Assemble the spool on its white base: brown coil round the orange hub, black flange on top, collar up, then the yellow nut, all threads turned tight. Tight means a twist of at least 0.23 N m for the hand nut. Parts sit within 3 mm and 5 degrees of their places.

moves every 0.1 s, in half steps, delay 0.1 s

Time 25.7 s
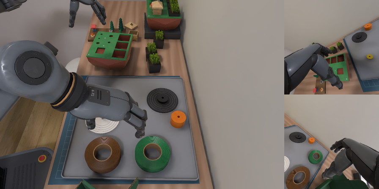C549 R490600315501600506600498509081t517499625i528596625m506598625r483597621e411583240 L452607429501600501404501472096t517513622i529394623m506393625r482393621e362604467

R567562561511532496500t500516501i499489501m500494500e559540559
R565562560511534496500t500497499i500502499m500499500e554538564
R565562560511534496500m500502500e548536568
R566562558511534496500i501507499
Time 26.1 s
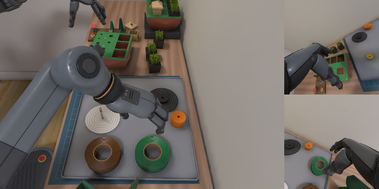C549 R505614329505599513599497484073t517504625i528592625m506595625r483597621e424593253 L452607429501600501404501472096t517513622i529394623m506393625r482393621e362604467

R568564559512534497500
R567564561512534497500
R567564561510532498500
R568564559508528497500
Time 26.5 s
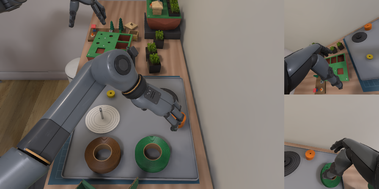C549 R519628342510598519592499460083t517497623i528597625m506597625r483597621e433600270 L452607429501600501404501472096t517513622i529394623m506393625r482393621e362604467

R568566559508526497500
R565568556508522497500
R554568546
R543564537502504496500
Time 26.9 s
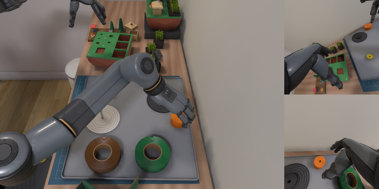C549 R533642355514597522583501445083t517497623i528597625m506597625r483597621e437605294 L452607430500600501404501472096t517513622i529394623m506393625r482393621e362604467

R526550520
R511534505
R503516497
R502506496
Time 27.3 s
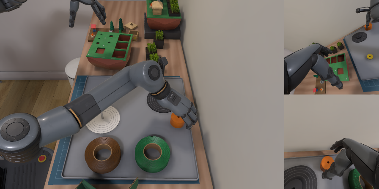C549 R538652359515596522583500444083t517497623i528597625m506597625r483597621e436608307 L452607430501600501404501472096t517513622i529394623m506393625r482393621e362604467

hold
hold
R499506502t500504500i500497500m500497500r500497500
R498514504t500509500i499492500m500492500r501492500
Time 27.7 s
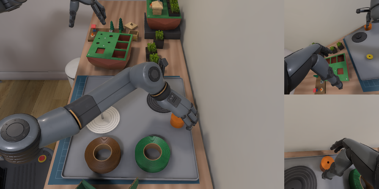C549 R538652359515596522583500444083t517497623i528596625m506597625r483597621e436608307 L452607429501600501404501472096t517513622i529394623m506393625r482393621e362604467

R498528504t500513500i499488500m500488500r501488500e499506508
R500536504t500512500i499488500m500488500r501488500e497506512
R501532503t500512500i499488500m500488500r501488500
R500520500t500501500i500499500m500499500r501494500
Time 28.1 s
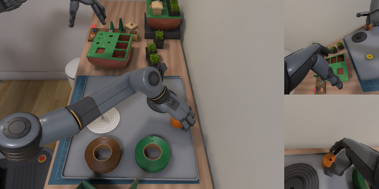C549 R538659360515596522583500444056t517511624i527583625m506584625r484583621e435609309 L452607429501600501404501472096t517513622i529394623m506393625r482393621e362604467

R498510499t500505500i500497500m500499500r500495500
Rt500512498i500494499m500498499
R500500500t501520497i499489499m500494499r500497500
Ri499489499m500494499
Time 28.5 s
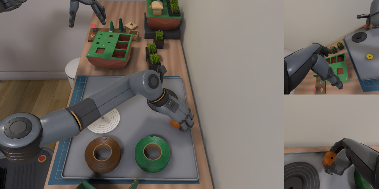C549 R538661359515596522583500444048t517516623i527580625m506581624r485577621e435610309 L452607429501600501404501472096t517513622i529394623m506393625r482393621e362604467

Rt502518497i499487498m500492499r500497500
Rr500497500
R500498500
R500488500t502519497
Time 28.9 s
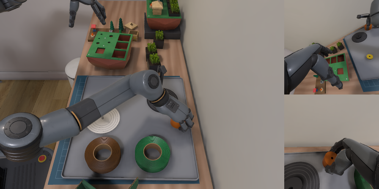C549 R538661359515596522583500444046t516516623i526579624m506580624r485574621e435610309 L452607429501600501404501472096t517513622i529394623m506393625r482393621e362604467

R496476500
R476464500
R452456500500498500500
R428456500499490502500
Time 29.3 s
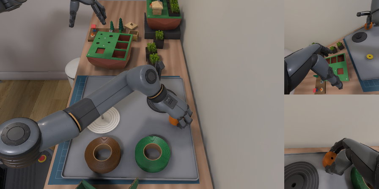C549 R534655360515596522583500444046t516516623i526579624m506580624r485573621e436609305 L452607430500600500404501472096t517513622i529394623m506393625r482393621e362604467

R410460501499484502500e497502404
R399466500499478502500e494500407
R396474501501476503500e488500415
R396476501501474503500
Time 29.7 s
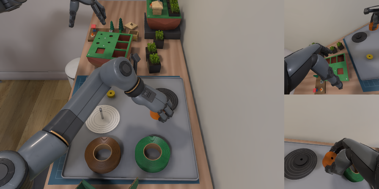C549 R515646360513596523589499455046t516516623i526579624m506580624r485573621e436610286 L452607429500600501404501472096t517513622i529394623m506393625r482393621e362604467

R398478502499472502500
R398478502499472502500
R395478503501474503500
R395480503501476503500t503519497e483494455
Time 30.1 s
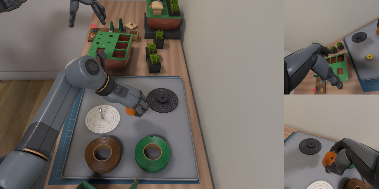C549 R493641360508596526596499473046t516516623i526579624m506580624r485573621e432610271 L452607429500600500404501472096t517513622i529394623m506393625r482393621e362604467

R398482502499480502500e485494465
R407488502499488502500e489496475
R420498503499494502500
R448508503
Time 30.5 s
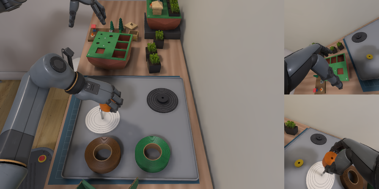C549 R472638361505596527599499484046t517516623i526579624m506580624r485573621e429610263 L452607429500600501404501472096t517513622i529394623m506393625r482393621e362604467

R475514502
R491512500
hold
R500500500499498502500
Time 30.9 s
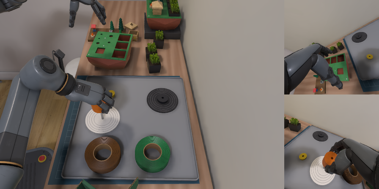C549 R467640361504596526599499485046t517516623i526579624m506580624r485573621e428611262 L452607429500600501404501472096t517513622i529394623m506393625r482393621e362604467

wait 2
R500500500
R499502502
R498506504
R500510504497500501500
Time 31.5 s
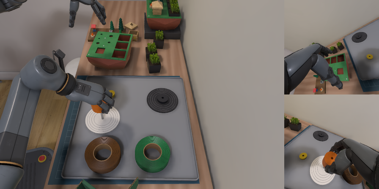C549 R467640361504596526599500486046t517516623i526579624m506580624r485573621e428611262 L452607429501600501404501472096t517513622i529394623m506393625r482393621e362604467

R501510503
R501508503
R500510500
R500510500
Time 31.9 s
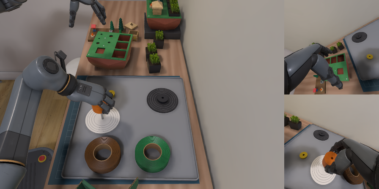C549 R467642362503597525599500486046t517516623i526579624m506580624r485573621e428612264 L452607429500600501404501472096t517513622i529394623m506393625r482393621e362604467

R500508500
hold
hold
hold
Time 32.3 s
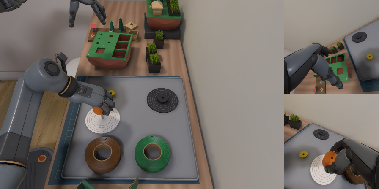C549 R467644362503597525599500486046t517516623i526579624m506580624r485573621e428613263 L452607429500600501404501472096t517513622i529394623m506393625r482393621e362604467

R498510499
R498524499
R500542500498502499500
R500552500
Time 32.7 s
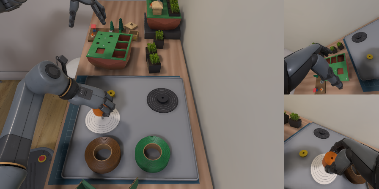C549 R467648362503597525599500486046t517516623i526579624m506580624r485573621e428614263 L452607429501600501404501472096t517513622i529394623m506393625r482393621e362604467

R500552500e493516497
R498546499e493514497
R498532499e495510498
R500520500
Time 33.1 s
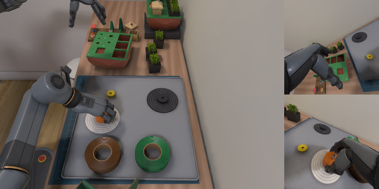C549 R467658362504597524599500485046t517516623i526579624m506580624r485573621e426618263 L452607429501600501404501472096t517513622i529394623m506393625r482393621e362604467

hold
hold
hold
Rt499494500i501508500m500507500r499506500
Rt498490501m500509501r499508501
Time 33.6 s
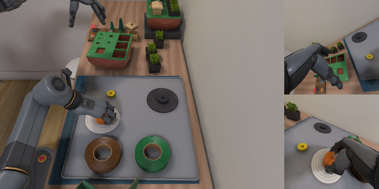C549 R467660362504597524599500485047t517516623i526579624m506580624r485573621e426619263 L452607429501600501404501472096t517513622i529394623m506393625r482393621e362604467

Rt497486500i501509500m500509501r499508501
R500500500t497484499i501509500m500509501r499508500
Rt498484498i501509499m500509500r499509500
Rt498487498i501509499m500509500r499509500
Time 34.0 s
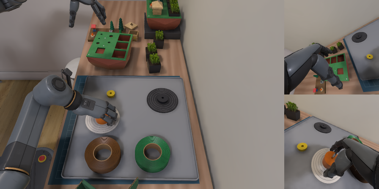C549 R467660362504597524599500485075t514500624i528591625m506592626r484584622e426619263 L452607429500600501404501472096t517513622i529394623m506393625r482393621e362604467

Rt498489497i501509498m500509499r499509500
Rt498489497i501509498m500509499r499509499
Rt499489496i501507498m500509498r499509499
Rt499490496m500509498r499509499
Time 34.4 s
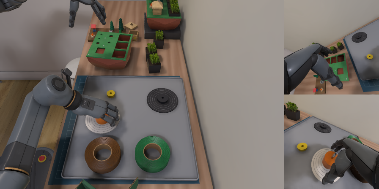C549 R467660362504597524599500485096t512485620i529602622m506604625r483596622e426619263 L452607429501600501404501472096t517513622i529394623m506393625r482393621e362604467

Rt499491496i500503500m500509498r499509498
Rt499493496m500508498r499509498
R500498500i500502500m500506499r499509497
R500488500i500503499m500504499r499507498
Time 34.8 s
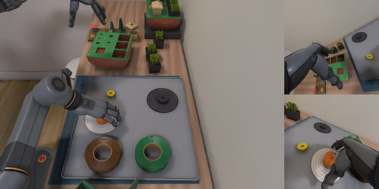C549 R467660362504597524599500485096t511475616i529606622m506615622r482608619e426619263 L452607429501600501404501472096t517513622i529394623m506393625r482393621e362604467

R501476494i500504499m500503500r499505498
R504464476496498500500m500503500r500504499
R509456451491498500500i500502499
R513460427486500502500t500501500i500503499m500503499r500502500
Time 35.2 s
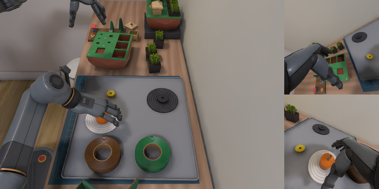C549 R468654358504597522599499486096t510473614i530610621m506619622r481615617e426616262 L452607430500600501404501472096t517513622i529394623m506393625r482393621e362604467

R517472409479500504500m500503500r500502500e481452450
R519484403476500505500t500501501i500501500m500502500r500503499e477452450
R519492403476500505500t500501501i500502500r500503499e473454453
R517506413483500503500t500499500i500502499
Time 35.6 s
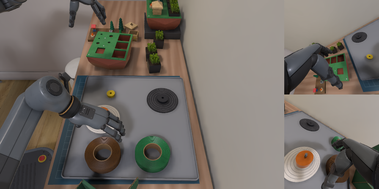C549 R471649338501600507599500486096t511475616i530613620m506622622r481618617e422607251 L452607429501600501404501472096t517513622i529394623m506393625r482393621e362604467

R512520429488500501500t500497499i500503499
R506526457i500504498
R503526484
R501516498
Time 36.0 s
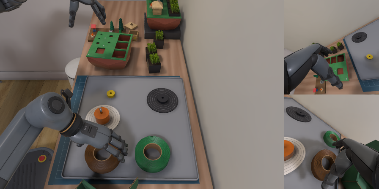C549 R474653325500600500599500486096t511477617i530618618m506622622r481619616e415602243 L452607429501600501404501472096t517513622i529394623m506393625r482393621e362604467

hold
Ri500502499
hold
R500500500i500501499
R500506500
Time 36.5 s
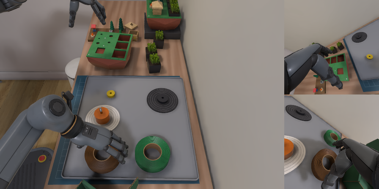C549 R474654325500600500599500486096t511476616i530619618m506622622r481619616e415603243 L452607429501600501404501472096t517513622i529394623m506393625r482393621e362604467

R500514500
R498524499
R500532500i500499501
R500530500
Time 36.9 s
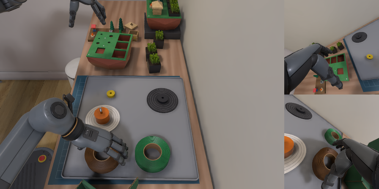C549 R474658325500600500599500486096t511475616i530618617m506622622r481619616e415604243 L452607429501600501404501472096t517513622i529394623m506393625r482393621e362604467

R500520500i500501500
Ri500501500
hold
R500500500
